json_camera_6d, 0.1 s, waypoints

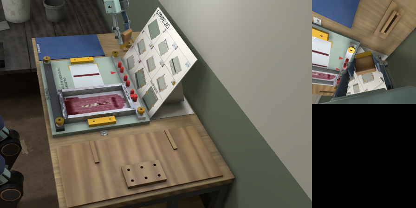R -143 -300 1645, 18 87 46, 51 -48 71, 59. Base. Camera 943, 12 -77 -63
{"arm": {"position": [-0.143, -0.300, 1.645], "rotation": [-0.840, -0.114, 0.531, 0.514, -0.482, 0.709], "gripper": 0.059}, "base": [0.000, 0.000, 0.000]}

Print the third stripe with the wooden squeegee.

{"arm": {"position": [-0.143, -0.339, 1.691], "rotation": [-0.947, 0.134, 0.292, 0.154, -0.608, 0.779], "gripper": 0.050}, "base": [0.000, 0.000, -0.001]}
